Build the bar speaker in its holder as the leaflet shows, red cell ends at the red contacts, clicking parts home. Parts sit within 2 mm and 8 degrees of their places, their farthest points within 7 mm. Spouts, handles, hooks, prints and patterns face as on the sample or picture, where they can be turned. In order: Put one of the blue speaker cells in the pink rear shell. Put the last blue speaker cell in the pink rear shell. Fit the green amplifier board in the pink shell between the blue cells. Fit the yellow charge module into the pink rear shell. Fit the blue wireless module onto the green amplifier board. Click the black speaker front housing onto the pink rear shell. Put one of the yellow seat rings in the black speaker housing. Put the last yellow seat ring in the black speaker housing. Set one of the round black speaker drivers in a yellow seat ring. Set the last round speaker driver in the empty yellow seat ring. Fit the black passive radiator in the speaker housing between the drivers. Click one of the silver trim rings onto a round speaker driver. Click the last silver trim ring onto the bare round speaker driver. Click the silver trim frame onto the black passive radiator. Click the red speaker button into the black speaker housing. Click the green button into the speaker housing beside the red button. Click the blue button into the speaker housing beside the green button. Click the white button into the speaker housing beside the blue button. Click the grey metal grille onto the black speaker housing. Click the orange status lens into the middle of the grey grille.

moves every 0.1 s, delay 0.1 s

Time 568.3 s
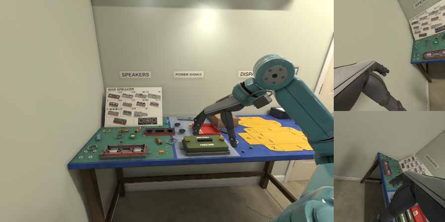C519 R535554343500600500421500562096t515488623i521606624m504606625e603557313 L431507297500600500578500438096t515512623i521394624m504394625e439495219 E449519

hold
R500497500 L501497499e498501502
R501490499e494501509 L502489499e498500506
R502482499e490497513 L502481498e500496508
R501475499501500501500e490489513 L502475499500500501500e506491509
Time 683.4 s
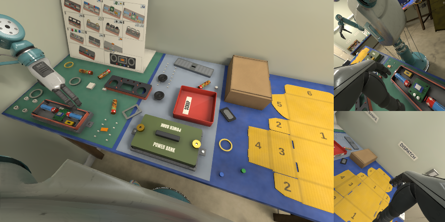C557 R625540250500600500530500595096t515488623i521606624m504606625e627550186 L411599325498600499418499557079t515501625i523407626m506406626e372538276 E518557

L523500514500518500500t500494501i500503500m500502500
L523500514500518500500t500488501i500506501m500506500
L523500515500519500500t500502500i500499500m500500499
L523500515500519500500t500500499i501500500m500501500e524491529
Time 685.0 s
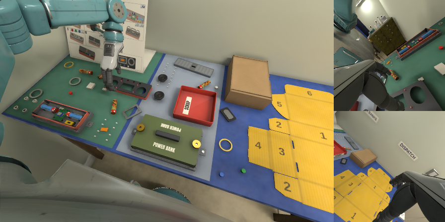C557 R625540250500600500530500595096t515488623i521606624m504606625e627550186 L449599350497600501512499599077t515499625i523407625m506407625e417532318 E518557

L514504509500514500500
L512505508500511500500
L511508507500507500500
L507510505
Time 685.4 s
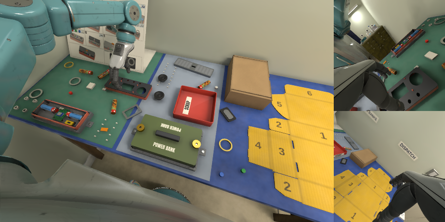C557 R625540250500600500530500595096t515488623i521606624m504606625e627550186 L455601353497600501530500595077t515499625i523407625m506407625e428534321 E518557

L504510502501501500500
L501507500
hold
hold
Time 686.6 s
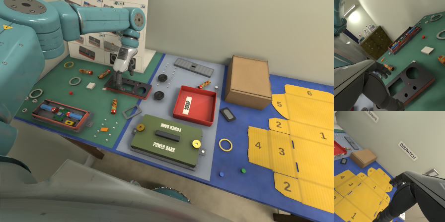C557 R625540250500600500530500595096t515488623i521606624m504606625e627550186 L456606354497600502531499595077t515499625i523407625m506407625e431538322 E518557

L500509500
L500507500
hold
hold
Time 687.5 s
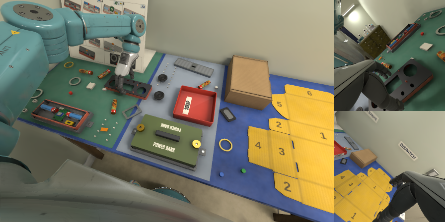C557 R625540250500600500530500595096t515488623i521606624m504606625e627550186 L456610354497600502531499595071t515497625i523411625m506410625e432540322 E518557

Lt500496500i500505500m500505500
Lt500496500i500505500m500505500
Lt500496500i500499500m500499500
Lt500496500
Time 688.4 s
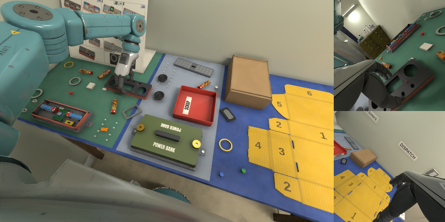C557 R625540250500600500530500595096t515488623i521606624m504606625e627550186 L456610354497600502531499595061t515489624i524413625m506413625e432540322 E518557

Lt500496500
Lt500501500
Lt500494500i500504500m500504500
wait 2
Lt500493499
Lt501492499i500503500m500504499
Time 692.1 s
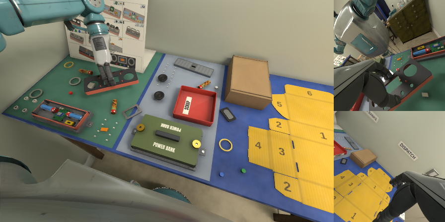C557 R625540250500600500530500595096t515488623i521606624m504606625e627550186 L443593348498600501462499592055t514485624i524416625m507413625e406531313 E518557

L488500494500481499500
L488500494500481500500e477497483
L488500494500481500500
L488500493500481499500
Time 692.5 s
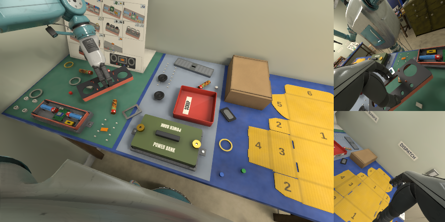C557 R625540250500600500530500595096t515488623i521606624m504606625e627550186 L439593345498600500438499578055t514485624i524416625m507413625e396531307 E518557

L488500493500481499500
L488500493500481500500
L488500494500481500500
L488499494500481499500
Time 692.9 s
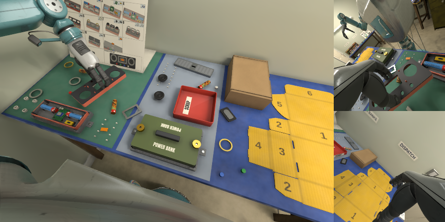C557 R625540250500600500530500595096t515488623i521606624m504606625e627550186 L434593342499600500418499558055t514485624i524416625m507413625e387532299 E518557

L488499494500481499500
L488500493500481499500
L488500493500481500500
L488500494500482500500
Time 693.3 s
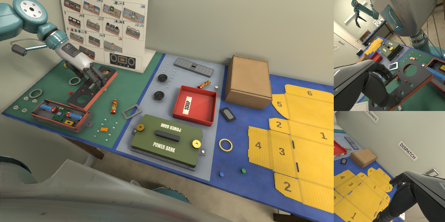C557 R625540250500600500530500595096t515488623i521606624m504606625e627550186 L429593339500600500406500533055t514485624i524416625m507413625e379534289 E518557

L488500494500482500500
L489500494499481499500
L489500493499481499500
L488500493500481500500
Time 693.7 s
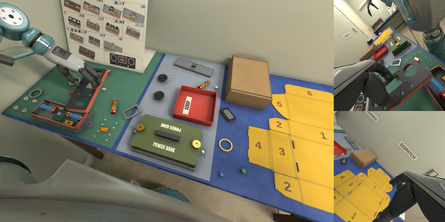C557 R625540250500600500530500595096t515488623i521606624m504606625e627550186 L424593337500600499400500506055t514485624i524416625m507413625e373537279 E518557

L488500494500481500500
L488500494500481500500
L488500494500481500500e494509474
L488500493500481499500e494510474
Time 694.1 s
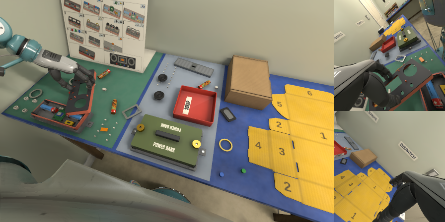C557 R625540250500600500530500595096t515488623i521606624m504606625e627550186 L419593334500600499403500478055t514485624i524416625m507413625e369539268 E518557

L488499494500481499500e495508474
L488499494499481500500e496507475
L488500494499481500500
L488500494500481500500
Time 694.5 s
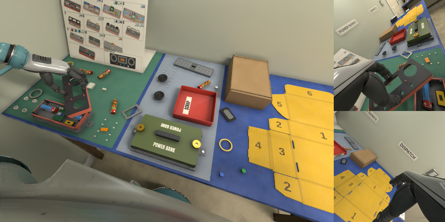C557 R625540250500600500530500595096t515488623i521606624m504606625e627550186 L414593331501600499413501451055t514485624i524416625m507413625e367543257 E518557

L488500493500481500500
L489500493500481499500
L489500494500481499500
L489501494499481500500
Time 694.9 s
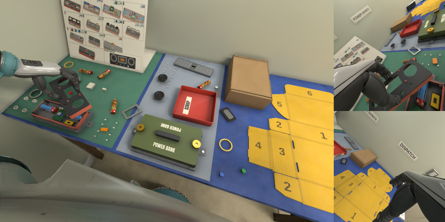C557 R625540250500600500530500595096t515488623i521606624m504606625e627550186 L409593328502600499430501429055t514485624i524416625m507413625e367544247 E518557

L489501494499481500500e501503482
L490502495500482500500e501504482
L491502495500482500500
L492502496500483499500
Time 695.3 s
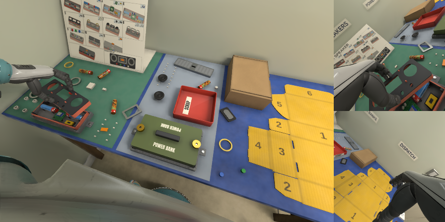C557 R625540250500600500530500595096t515488623i521606624m504606625e627550186 L405594326503600500451501413055t514485624i524416625m507413625e367546239 E518557

L494502496500486499500
L496501498500492500500
hold
L500500500
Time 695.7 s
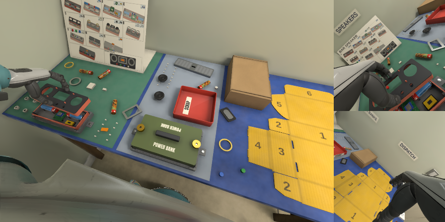C557 R625540250500600500530500595096t515488623i521606624m504606625e627550186 L402595325503600500467501406055t514485624i524416625m507413625e368545235 E518557

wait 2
L497503498500497500500
L494506497500494500500
L494509497
L496510498
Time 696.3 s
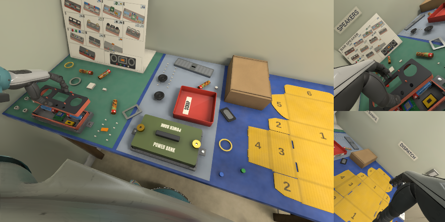C557 R625540250500600500530500595096t515488623i521606624m504606625e627550186 L401596324503600500471501404055t514485624i524416625m507413625e368545234 E518557

L498507499
hold
hold
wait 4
L499501496
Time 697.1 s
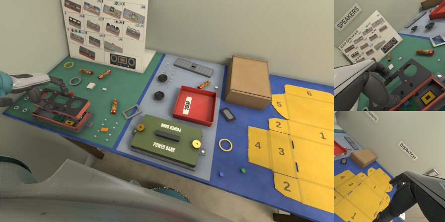C557 R625540250500600500530500595096t515488623i521606624m504606625e627550186 L400599324503600500472501404055t514485624i524416625m507413625e368545233 E518557

L498502492499499500500e502504491
L497502490
L497501490
L497501490500500501500
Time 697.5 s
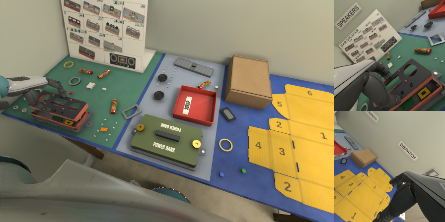C557 R625540250500600500530500595096t515488623i521606624m504606625e627550186 L399599320503600499473500404055t514485624i524416625m507413625e369546230 E518557

L497502490
L498503492
L498504495
L499503498
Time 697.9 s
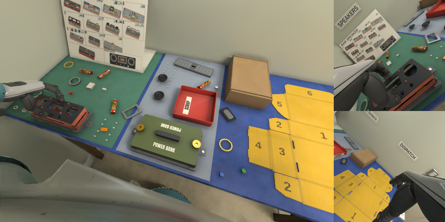C557 R625540250500600500530500595096t515488623i521606624m504606625e627550186 L398600317502600499473500404055t514485624i524416625m507413625e370545225 E518557

hold
hold
hold
L500502499
L500503499
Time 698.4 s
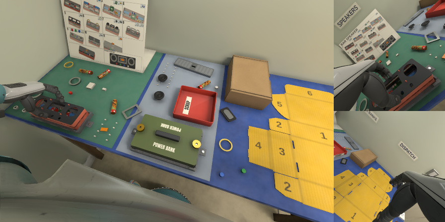C557 R625540250500600500530500595096t515488623i521606624m504606625e627550186 L398601316502600499473500404055t514485624i524416625m507413625e370545225 E518557

L500504500
L500504500
hold
hold
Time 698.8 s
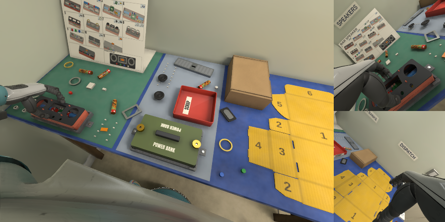C557 R625540250500600500530500595096t515488623i521606624m504606625e627550186 L398602316502600500473500404055t514485624i524416625m507413625e370546225 E518557

L500503500
L500505500
L500506500499500500500
L500507500
L500509500
L500510499
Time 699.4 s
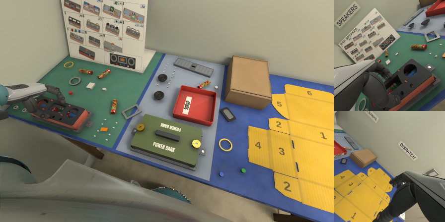C557 R625540250500600500530500595096t515488623i521606624m504606625e627550186 L398603317502600500473500404056t514486624i524417625m507414625e370545226 E518557

L500511499498500500500
L500512499
hold
hold
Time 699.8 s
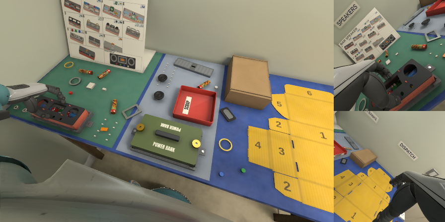C557 R625540250500600500530500595096t515488623i521606624m504606625e627550187 L398603317502600500473500404056t514487624i523417625m506414625e370545226 E518557

L499513498
L499514498497500500500e500505502
L499515498e500505503
L499516498
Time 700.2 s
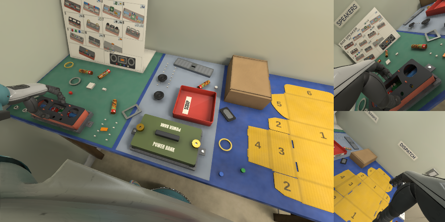C557 R625540250500600500530500595096t515488623i521606624m504606625e627550187 L398603317502600500473500404056t513487624i523418625m506414624e369546226 E518557

hold
hold
hold
L499508498498500500500t503477496i500508500m500510499
L500500499500500500500t503484498i500505500m500507500
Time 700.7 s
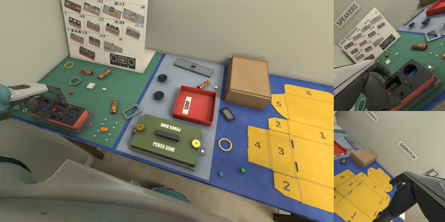C557 R625540250500600500530500595096t515488623i521606624m504606625e627550187 L398603318502600500473500404056t513487624i523418625m506415624e370547227 E518557

L500499500t502498500i500498500m500501500
L501498500t502508500i500494500m500497500
L501494500t501510500i500493500m500496500
L500489500t501510500i500495500
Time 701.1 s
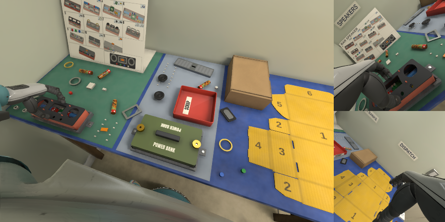C557 R625540250500600500530500595096t515488623i521606624m504606625e627550186 L398603317502600500473501404057t515487624i524416625m507414625e370546225 E518557

L499486500t500505500
L500486500t500501500
L500492500
L500497500
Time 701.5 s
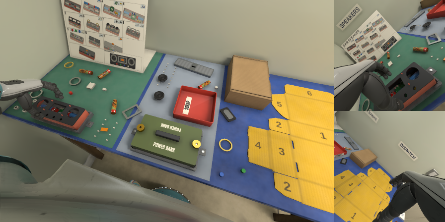C557 R625540250500600500530500595096t515488623i521606624m504606625e627550186 L398598317502600500473500404071t515496624i524411625m507410625e370545225 E518557

hold
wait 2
Li500499500m500501500
Lt500504501i498495501m499512498
Lt500510500i495489500m498531483
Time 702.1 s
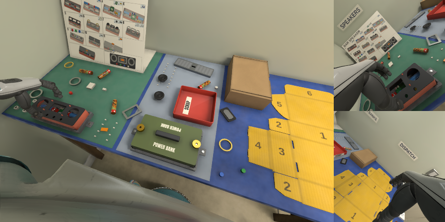C557 R625540250500600500530500595096t515488623i521606624m504606625e627550186 L398597317502600500473500404070t515496624i524410625m507411625e370545225 E518557

Lt500514499i493487499m499543461
Lt500512498i493490498m500532455
Li496495498m501515468
hold
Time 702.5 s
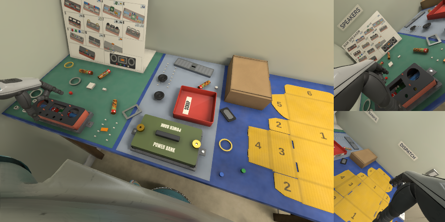C557 R625540250500600500530500595096t515488623i521606624m504606625e627550186 L398597317502600500473500404070t515510623i516395624m505455583e370545225 E518557

Lm501501495
hold
hold
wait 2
L497500511500497500500t500490501i500504500e498505510
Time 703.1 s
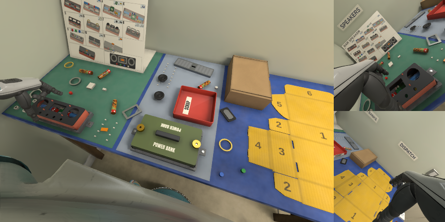C557 R625540250500600500530500595096t515488623i521606624m504606625e627550186 L398597317502600500473500404069t515512623i515399625m507457574e370545225 E518557

L493500522500494500500t500485501i500510500
L489500534500490500500t500484498i500509500
L487500542500488500500t500487492
L485500548501486500500t501486483i500507490
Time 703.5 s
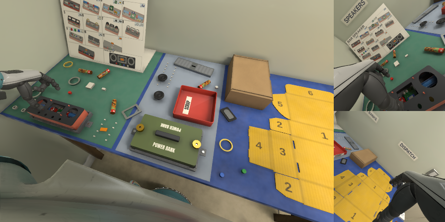C557 R625539250500600500530500595096t515488623i521606624m504606625e627549186 L394596327502600500484500401048t515496623i515409626m507457574e368545232 E518557

L485500551501485500500i500510485
L484500552500485500500t500496491i501510483
L484500552500485500500t499499498i500501500
L483501552501484500500t500496499i500501503m500500498
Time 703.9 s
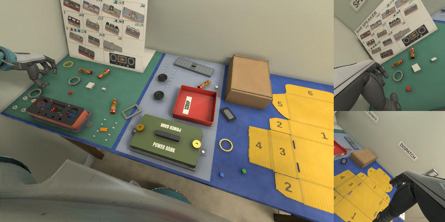C557 R625539250500600500530500595096t515488623i521606624m504606625e627549186 L388596348503600500505500400031t516485608i516421610m507457574e367542252 E518557

L483501552501484500500t500499500i500500499m499500500
L484500552501485500500t500497500i500505494m500500499
L484500552501485500500t500496500i500507495m500500497e518489550
L484502550501485500500t500502500i500500497m500500501e523489550
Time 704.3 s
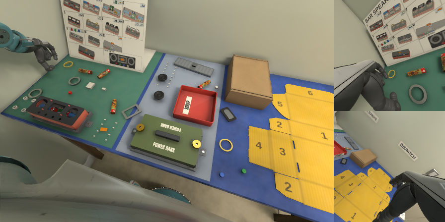C557 R625539250500600500530500595096t515488623i521606624m504606625e627549186 L381596370504600501527500404027t516482608i516423610m506457573e371538272 E518557

L485504547501485501500e528491549
L488512540501487501500i500496498
L491519530500491500500i500498499
L493523518500495500500
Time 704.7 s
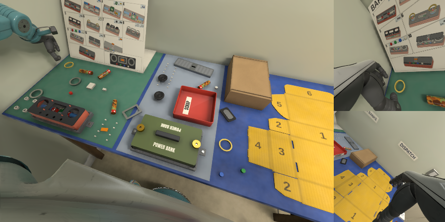C557 R625540250500600500530500595096t515488623i521606624m504606625e627550186 L375600388503600502545500411030t516484608i516422608m506457574e382536293 E518557

L496523509
L498519503
L499513501
L500507500
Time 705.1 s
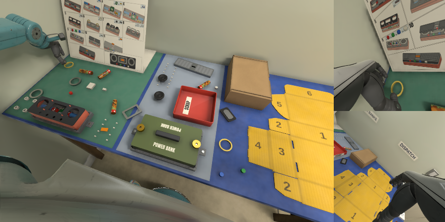C557 R625540250500600500530500595096t515488623i521606624m504606625e627550186 L374609392503600502547500412030t516485607i516422607m506457574e388539300 E518557

hold
hold
hold
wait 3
L498506502
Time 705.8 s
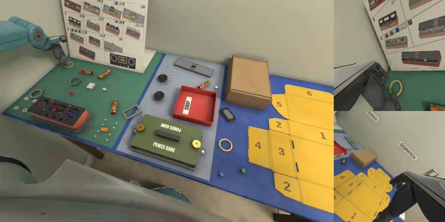C557 R625540250500600500530500595096t515488623i521606624m504606625e627550186 L374610392503600502547500412030t516485607i516422607m506457574e388540300 E518557

L497512503
L498515503
L499515502
L499513501
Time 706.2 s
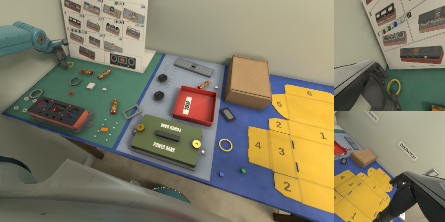C557 R625540250500600500530500595096t515488623i521606624m504606625e627550186 L373615393503600502547500412030t516485607i516422607m506457574e390542302 E518557

L500511500
L500506500
hold
L500500500
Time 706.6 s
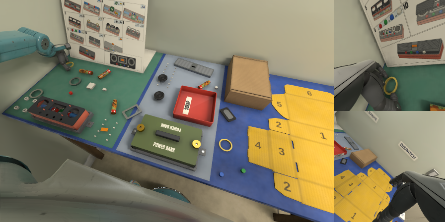C557 R625540250500600500530500595096t515488623i521606624m504606625e627550186 L373619393503600502547500412030t516485607i516422607m506457574e392545303 E518557

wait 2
Lt500496499i500505500
hold
Li501505500
Lt501495499i501505500
Lt501496500i501505500
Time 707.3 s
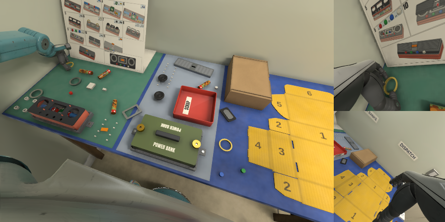C557 R625540250500600500530500595096t515488623i521606624m504606625e627550186 L373619393503600502547500412024t516481607i517427608m506457574e392545303 E518557

Lt500501500i500501500
Lt499498499i500503498m500500499
Lt500495498i501506497m500500497
Lt500493498i501507497
